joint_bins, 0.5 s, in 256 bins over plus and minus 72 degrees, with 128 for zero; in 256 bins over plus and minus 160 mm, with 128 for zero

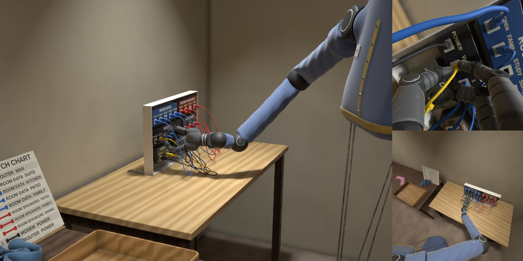R joints 18 64 -62 86 51 -24 95, 813 -710 987, 94 -33 -4, -12 -45 88, 0, tips 0 -16 168, 15 8 171, -15 -25 119. Torso joints 921. Base. Camera 765 1569 1573, -4 -97 -23, -100 4 0

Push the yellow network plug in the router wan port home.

129 126 126 126 133 127 126 0 128 128 128 128 128 128 128 128 128 128 128 128 128
